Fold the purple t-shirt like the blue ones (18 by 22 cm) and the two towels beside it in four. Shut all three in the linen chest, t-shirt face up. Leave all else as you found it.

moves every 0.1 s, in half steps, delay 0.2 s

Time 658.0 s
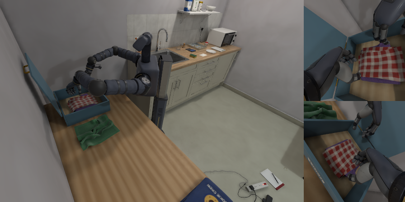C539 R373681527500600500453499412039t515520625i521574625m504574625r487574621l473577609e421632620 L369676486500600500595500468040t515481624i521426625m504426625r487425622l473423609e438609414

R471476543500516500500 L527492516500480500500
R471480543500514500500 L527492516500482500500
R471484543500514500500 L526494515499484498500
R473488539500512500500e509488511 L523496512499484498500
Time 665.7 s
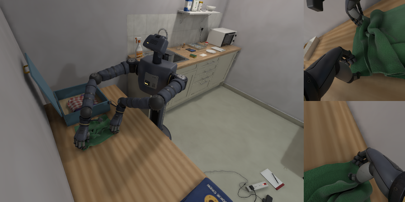C539 R409716396500600498488498401034t515522624i521571625m504572625r487572621l473574609e404648498 L449716432499600497533504594034t515477624i521428625m504429625r487428622l472426609e521634420

Rm500495500r500495500l500496500 Li500504500r500506500l500505500
Rt501505500i500495500m500495500r500495500l500495500 Lt500496500i500503500m500505500r500506500l500505500
Rt501505500i500495500m500495500r500495500l500495500 Li500504500m500505500r500506500l500505500
Rt501505500i500495500m500495500r500495500l500495500 Lt501497500m500505500r500506500l500505500
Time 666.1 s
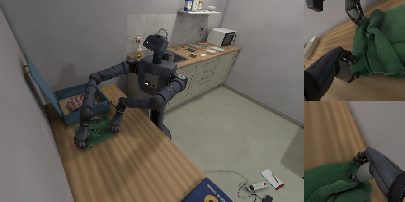C539 R409716396500600498488498401026t514526625i521567625m504567625r487567621l473570609e404648498 L449716432499600497533504594027t514475624i521432625m504433625r487434622l472431609e521634420

Rt500505500i500495500m500495500r500495500l500495500 Lt501496500i500504500m500505500r500506500l500505500
Rt500505500i500495500m500495500r500495500l500495500 Li500504500m500505500r500506500l500505500
Rt500505500i500495500m500495500r500495500l500495500 Lt500496500m500505500r500506499l500505500
Rt500506500i500494500m500495500r500495500l500495500 Lt500496500i500504500m500505500r500506499l500505500
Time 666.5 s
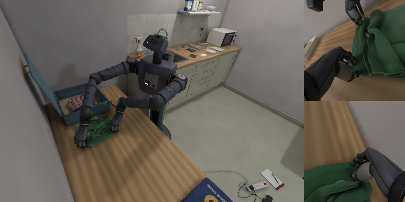C539 R409716396500600498488498401013t515531625i521560626m504560625r487560622l473562609e404648498 L449716432499600497533504594018t515472624i521437625m504440625r487443622l472438609e521634420

Rt500506500i500494500m500495500r500495500l500494500 Lt500495500i500504500m500505500r500506500l500505500
Rt500506500i500494500m500495500r500495500l500494500 Lt500495500m500505500r500505500l500505500
Rt500507499i500494499m500495500r500495500l500494500 Lt500495500i500504500m500506499r500505500l501505500
Rt500507500i500494499m500494500r500495500l500494500 Lt500495500i500504500m500506499l501505500
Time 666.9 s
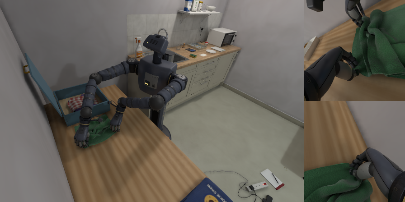C539 R409716396500600498488498401002t515536625i521553626m504555625r487554622l473555610e404648498 L449716432499600496533504594009t515467624i521441625m504445626r487450622l472444609e521634420

Rt500508499i500495498m500494499r500495500l500495500 Lt500495500i500504500m500506499l500505500
Rt500504499i500497499r500496500 Lt500494500i500504500m500505500l500504500
Rt502521492i499491497m501493497 Lt500494500i500504500
Rt504537482i498484493m502489494 Li500505500
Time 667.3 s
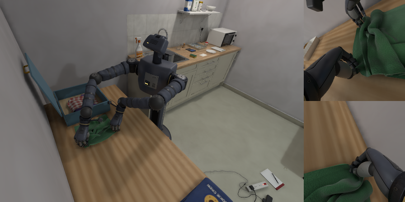C539 R409716396500600498488498401000t515538626i521548625m503552627r487549622l472550610e404648498 L449716432499600496533504594002t515464625i521445625m504450626r487453622l472450609e521634420

Rt506547471i498478488m502485491 Lt500497499i500505500m500501499
Rt506545472 Li500506499
Rt506545472i497478488 Lt501486496i499506498m500504498
Lt503470488i498514494m500509496
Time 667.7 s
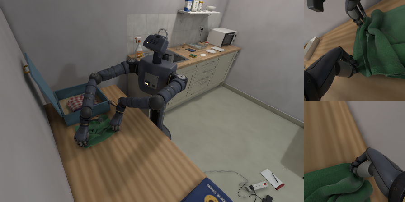C539 R409716396500600498488498401000t515541625i521547625m504553627r487547622l473549610e404648498 L449716432499600496533504594000t514464626i521448626m504450626r487453622l472451609e521634420

Lt506456477i497522489m501513493
Lt507453472i498526486m502514492
hold
Lt507458474m501507496
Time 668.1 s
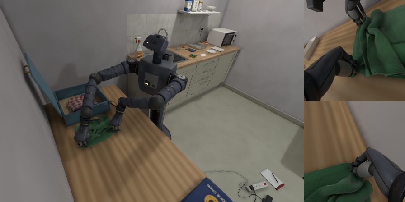C539 R409716396500600498488498401000t515541625i521548625m504553627r487547622l473549610e404648498 L449716432499600496533504594000t514459625i521446627m504456623r487453622l472451609e521634420

hold
Li497530485
hold
R498506501
R500500500 L500500497
R500492500 L500492497
R502482499 L502480496500502500500
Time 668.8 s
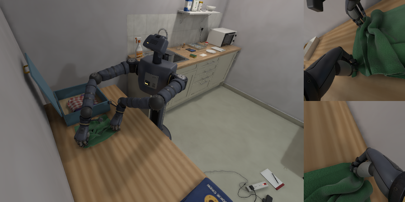C539 R409716396500600498488498401000t515542625i521548625m504553627r487547622l473549610e404648498 L449716432499600496533504594000t515455624i522443627m504458623r487453622l472451609e521634420

R503470497 L503470497500504500500
R504464499 L503468497500504500500
R504468499 L502470499500504500500
R503474500e497480503 L500472497500504500500
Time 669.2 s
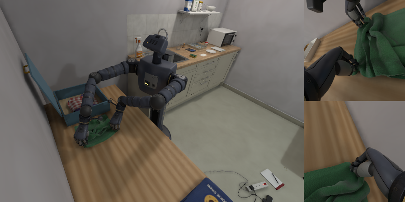C539 R409711396500600498488498401000t515542625i521548625m504553627r487547622l473549610e403646498 L450711432499600496535504594000t515454623i522443627m504458623r487453622l472451609e522632419

R503476500 L500476497500504500500
R503480500 L502482499
R503488500 L501486502
R500494500 L500492500
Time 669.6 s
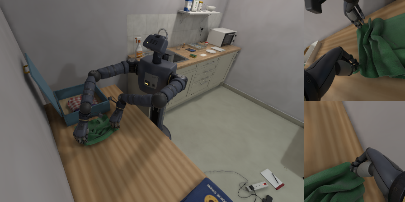C539 R410706396500600498488498401000t515542625i521548625m504553627r487547622l473549610e403642499 L450706431499600496537504593000t515454623i522443627m504458623r487453622l472451609e524628418

hold
hold
hold
R500486500500502500500 L503486497502504499500e504486499
R500468500 L506470495502506499500e515474495
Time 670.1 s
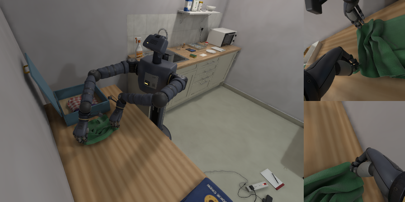C539 R410705396500600499488498401000t515542625i521548625m504553627r487547622l473549610e402642499 L450704431499600496537504593000t515454623i522443627m504458623r487453622l472451609e525627418

R498452501500504500500 L508454491502508499500e525468492
R498442504503508500500 L509442489502512499500e535462488
R498434501502508499500 L509434487503514500500e536462490
R500436503500508500500 L510436484503512500500e539464490
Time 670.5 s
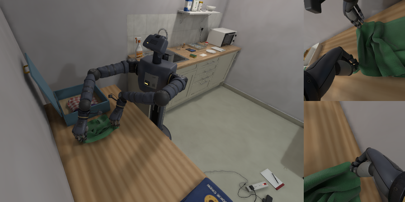C539 R410699396500600499486499401000t515542625i521548625m504553627r487547622l473549610e402639499 L451698430499600497541503591000t515454623i522443627m504458623r487453622l472451609e528622417

R500438503501508502500 L511438482502512499500e540464492
R498436501503508500500 L511438482502512499500
R498438501502506499500 L511436480502512499500
R500438500500506500500 L513438478502514499500
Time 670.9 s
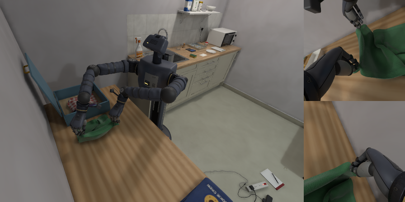C539 R409684396500600499479499402000t515542625i521548625m504554627r487547622l473549610e402631500 L453684426499600499550501587000t515454623i522442627m504458623r487453622l472451609e536614415

R500440500498510501500 L513440478500516500500
R501440502496512501500e504464502 L513440475496516501500e543474497
R501440502496510501500 L513440473494516502500t506462475e541474499
R501440502494510502500 L513442473494518502500e543480497
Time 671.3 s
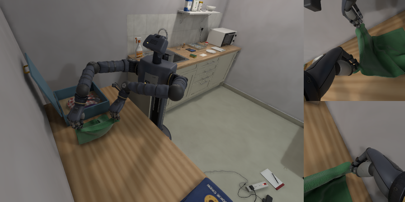C539 R409670396500600499473499404000t515542625i521548625m504554627r487547622l473549610e402625500 L456670422500600499559501581000t515454623i522442628m504459622r487453622l472451609e546609413

R504444502494512502500 L514444470496518501500
R503446503497512503500 L514446467496516501500
R503444500497510503500 L512444465494516502500
R503446500494510502500t507543473 L512444465494516502500
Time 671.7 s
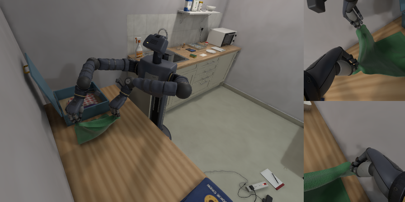C539 R409657397498600495465495406000t515543624i521548625m504554627r487547622l473549610e403618501 L459657415498600495569505572000t515453623i522442628m504459622r487453622l472451609e555604413

R503446503494512502500 L512446465494516502500
R504444505494512502500 L511446464494516502500
R503444503494512502500 L511446464496516501500e527492503
R503446503497510503500e514468501 L511446464496518501500e522490504
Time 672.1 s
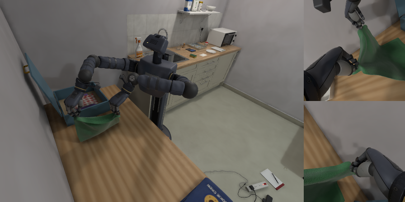C539 R410645397496600492457491410000t514543624i521548625m504554627r487547622l473549610e405612501 L461645407496600491577509563000t515453623i522442628m504459622r487453622l472451609e563603412

R504446502494510502500 L510444465494518502500
R507444502491512502500 L507444465491516502500
R505444503491512502500 L505444466490516501500
R504446502491510502500 L505446466490516501500
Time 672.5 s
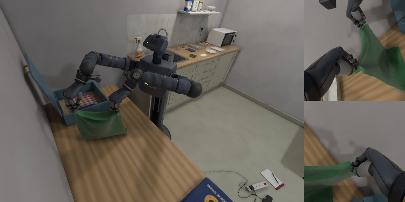C539 R411631397493599487449485415000t514543624i521548625m504554627r487547622l473549610e408605501 L464631398493599487586513550000t515453623i522442628m504459622r487453622l472451609e568601413

R507446502491510502500 L504446465489516502500
R508446501491510502500 L503446463489516502500
R510446499490510504500e517470501 L503446463490514501500
R510446502490510504500 L500446463490514501500
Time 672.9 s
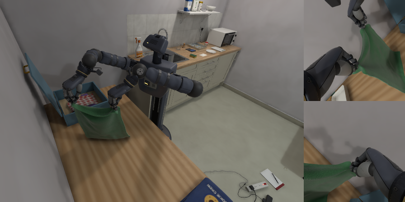C539 R412621397490598482443480420000t514543624i521548625m504554627r487547622l473549610e410601501 L464621391490598481590517539000t516453623i522442628m504459622r487453622l472451609e568601413

R510446502491510502500 L498448464490516501500
R511448501491510502500 L497448463490516501500t505469479
R511448498490510504500 L496448461490516501500e474488509
R511448498490510504500 L496450461490516501500e472486511
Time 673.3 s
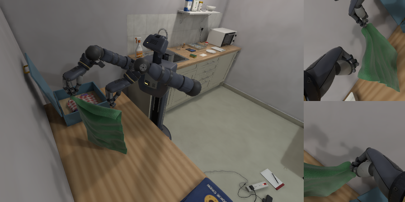C539 R414608397487596476438473427000t514543624i521548625m504554627r487547622l473549610e414595501 L465608382487596475594520527000t514445620i522445627m505461621r487453622l472451609e565599414

R511452501491510502500 L497454466491514502500t501509503i499506498m499489504r500496500l500498500e471488509
R511458501493508501500 L496460471491512502500t501509504l500496500
R508470501496506501500 L496470477493508501500t501504502i498509497m499490504
R506480500496504501500 L497480484496506501500t503482490i497521491m500497501
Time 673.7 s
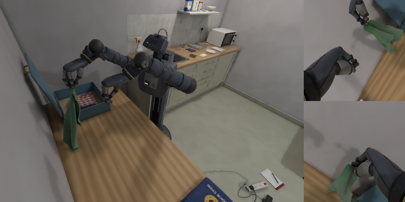C539 R416596397482594470432466435000t514544624i521548625m504555628r487547622l473549610e419589500 L463596373483594470597522513000t515447621i522444627m505460620r487451621l472450609e556596416

R502490499 L499488493t502486492i498518493m500497502
R500496500 Lt501492495i499516495m499496503
Lt500497497i499512496m499494504
Lt499506501i497506498m499492505
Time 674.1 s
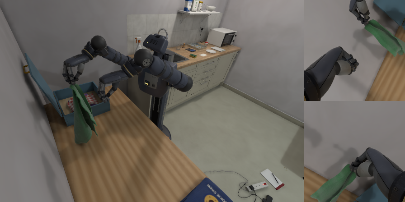C539 R417592397481593468431464437000t514544624i521548625m504555628r487547622l473549610e421588499 L463593370481593468597523509000t515447621i522444627m505459620r487449622l472447609e554595417

Lt498510502i498503499m499491505
Lt498507501m498490506 B500500507
Lm498490506 B500500522
R504500499 Li500503499 B500500540
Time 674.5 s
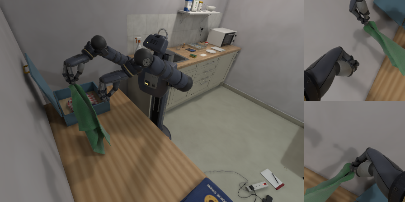C539 R417592397481593468431464437000t514544624i521548625m504555628r487547622l473549610e421588499 L463592370481593468597523509000t515450621i523446627m505460619r487449622l472447609e554595417

L507500496i500502499 B500500553
L510500496t497505500 B500500558
R506498498 L507500499i500501500 B500500556
Lm497489507 B500500547
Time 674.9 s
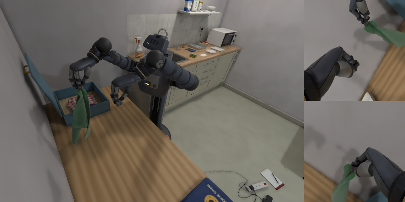C539 R432593386485593466438464430000t514544624i521548625m504555628r487547622l473549610e425588488 L480592364485593466595523519000t515451620i524447627m505461619r487449622l472447609e566595421

R495500504 L495498504499500498500t497505501 B500500531
R493500504 L493500504i500501500 B500500512
R490500504 L490500504
hold
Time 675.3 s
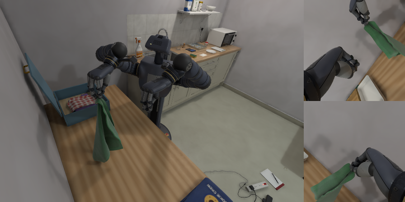C539 R456592373489593464449464422000t514544624i521548625m504554627r487547622l473549610e433588473 L506592359489593464592523533000t516452619i524446627m505460620r487449622l472447609e582595427

hold
Lt499495498i500503499m500502499
Lt501480490i498512495m501506496
Lt504467479i497520490m502510494
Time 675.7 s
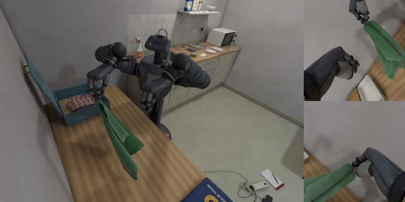C539 R454593373490593464449464422000t514544624i521548625m504554627r487547622l473549610e432588473 L505593359490593464592523533000t513456620i524448626m502450626r487449622l472447609e581595427

Lt503474484i497514493m502509495
Lt501486492i500506498m502507497
Lt501496497i505501500m502506497
Lt500504501i506497502m502504498
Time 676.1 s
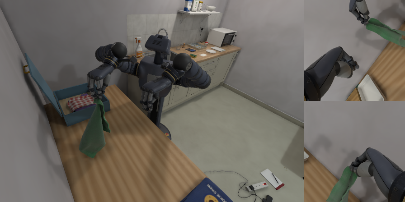C539 R454593373490593464449464422000t514544624i521548625m504554627r487547622l473549610e432588474 L505593359490593464592523533000t510447616i518455623m501449626r487449622l472447609e581595427

Lt498511503i501493502m501501499
hold
Li501494502
hold
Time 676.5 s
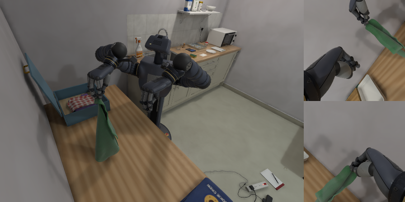C539 R454593373490593464449464422000t514544624i521548625m504554627r487547622l473549610e432588474 L505593359490593464592523533000t513449616i524453625m502450626r487449622l472447609e581595427

hold
Li502495501
hold
hold
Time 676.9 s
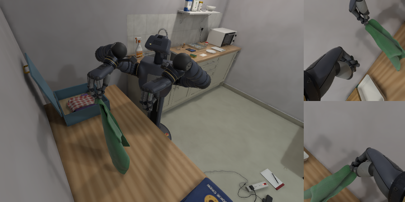C539 R454593373490593464449464422000t514544624i521548625m504554627r487547622l473549610e432588474 L505593359490593464592523533000t513451617i524449626m502451625r487449622l472447609e581595427

hold
Lm501500500
Li501497501
hold
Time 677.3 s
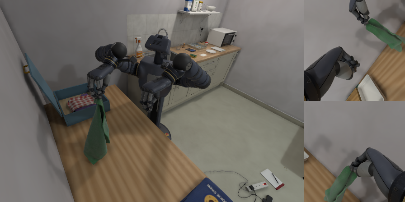C539 R454593373490593464449464422000t514544624i521548625m504554627r487547622l473549610e432588473 L505593359490593464592523533000t513453617i525450626m502452625r487449622l472447609e581595427

hold
Li500499500
Lt496504502i499501500
Li498502499
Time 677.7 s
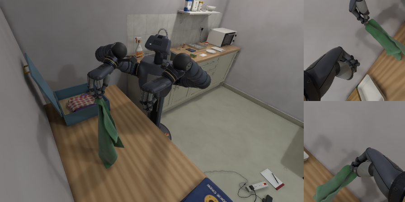C539 R454593373490593464449464422000t514544624i521548625m504554627r487547622l473549610e432588474 L505593359490593464592523533000t514453617i526447627m503452625r487449622l472447609e581595427

Li498502499
hold
Lt495516503i499501500
Lt496515502i499502500
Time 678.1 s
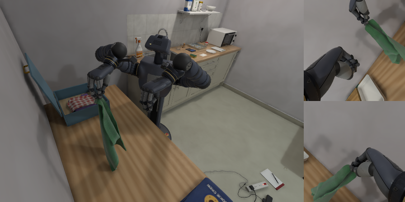C539 R454593373490593464449464422000t514544624i521548625m504554627r487547622l473549610e432588474 L505593359490593464592523533000t514453618i524448626m503452625r487449622l472447609e581595427

hold
Lt500501500i499504499m500501499
Lt503481494i498512495m500505497
Lt506466485i497519490m501509495
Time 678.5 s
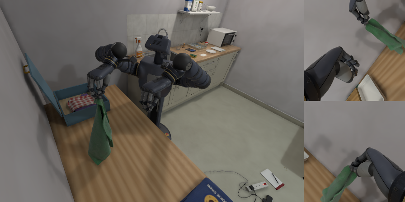C539 R454593373490593464449464422000t514544624i521548625m504554627r487547622l473549610e432588474 L505593359490593464592523533002t510467620i523450626m503452625r487449622l472447609e581595427

Lt506467483i497518490m501509495
Lt504478489i498511494m502507496
Lt503487493i500506497m501507496
Lt502495498i502502500m497506497
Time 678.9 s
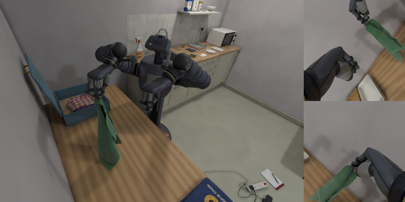C539 R454593373490593464449464422000t514544624i521548625m504554627r487547622l473549610e432588474 L505593359490593464592523533000t511456618i520458622m503451625r487449622l472447609e581595427

Lt502503501i502497502m501504498
Lt501510503i500491503m501501499
hold
hold
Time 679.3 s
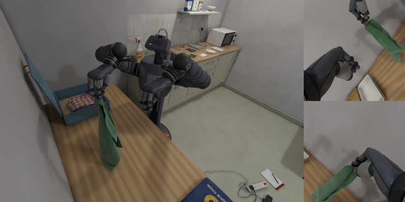C539 R454593373490593464449464422000t514544624i521549625m504554627r487547622l473549610e432588474 L505593359490593464592523533000t511456618i523457623m503450626r487449622l472447609e581595427

Lt501504502m501501500
Lt501490497i500502499m501503498
Lt504474489i499511495m501508496
Lt506464480i498516490m501510494
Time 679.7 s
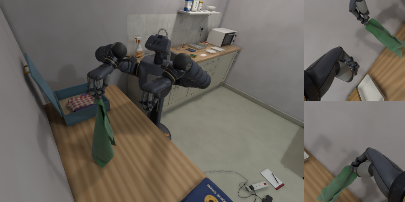C539 R454593373490593464449464422000t514544624i521549625m504554627r487547622l473549610e432588474 L505593359490593464592523533000t511464621i522455624m504451625r487449622l472447609e581595427

Lt505473486i500513493m501508496
Lt505482491i502508496m501506497
Lt504493496i503500500m499506497
Lt503501499i504496502m501503498
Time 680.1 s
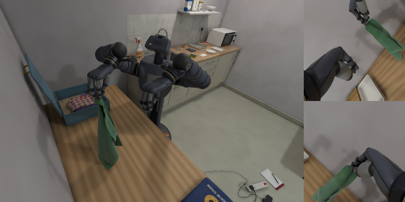C539 R454593373490593464449464422000t514544624i521549625m504554627r487547622l473549610e432588474 L505593359490593464592523533000t509455618i519459622m505449625r487449622l472447609e581595427

Lt503509503i505492504m501501500
Lt501509503i502492503m501500500
hold
Lt502491497i499504498m500503498
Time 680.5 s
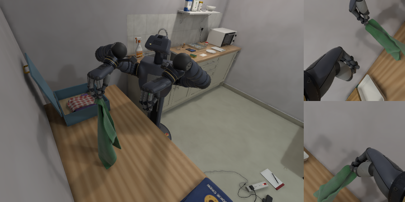C539 R454593373490593464449464422000t514544624i521549625m504554627r487547622l473549610e432588474 L505593359490593464592523533000t510458618i522456623m503450625r487449622l472447609e581595427

Lt505474489i497514494m501508496
Lt507465481i497520490m501511494
Lt505475487i499515492m501509495
Lt505484492i503511495m501507496
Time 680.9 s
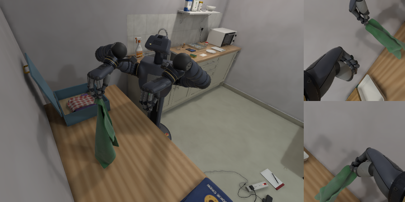C539 R454593373490593464449464422000t514544624i521549625m504554627r487547622l473549610e432588474 L505593359490593464592523533000t511457619i518453624m504451625r487449622l472447609e581595427

Lt504492496i503505498m501504498
Lt503500499i504500500m501502499
Lt503508502i505496502m501500500
Lt501509502i502495502
